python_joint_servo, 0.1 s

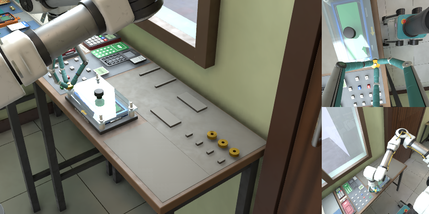R joints 113 2 -102 120 99 -72 -31, 371 167 64, 0 0 -100, -83 55 0, 15, tips 0 -13 197, 15 4 197, -10 9 197. Torso joints 268. Base. Camera 42 -926 782, 42 69 -59, 86 -51 1
arm.servo_j([1.968, 0.028, -1.775, 2.089, 1.731, -1.265, -0.549])
arm.gripper.move(0.015)
arm.move_thumb(0.000, -0.013, 0.197)
arm.move_index(0.015, 0.004, 0.197)
arm.move_middle(-0.010, 0.009, 0.197)
torso.move(0.268)
base.move(0.000, 0.000, 0.000)

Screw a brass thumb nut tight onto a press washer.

arm.servo_j([1.972, 0.022, -1.805, 2.091, 1.719, -1.236, -0.155])
arm.gripper.move(0.000)
arm.move_thumb(0.000, 0.001, 0.192)
arm.move_index(-0.009, -0.005, 0.189)
arm.move_middle(0.009, -0.005, 0.189)
